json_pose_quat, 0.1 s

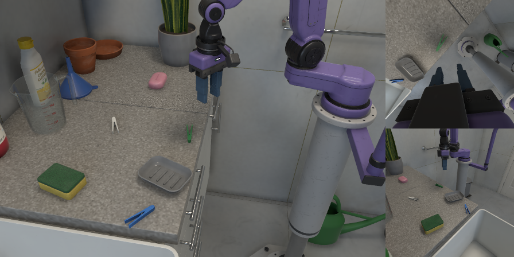R 363 87 149, -1 0 -100, -60 -80 1, 36. Camera 276 827 611, 13 -78 -61, -98 -18 1
{"arm": {"position": [0.363, 0.087, 0.149], "rotation": [0.002, 0.948, -0.317, -0.004], "gripper": 0.036}}

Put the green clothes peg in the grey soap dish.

{"arm": {"position": [0.384, 0.092, 0.120], "rotation": [-0.001, 0.881, -0.473, 0.000]}}
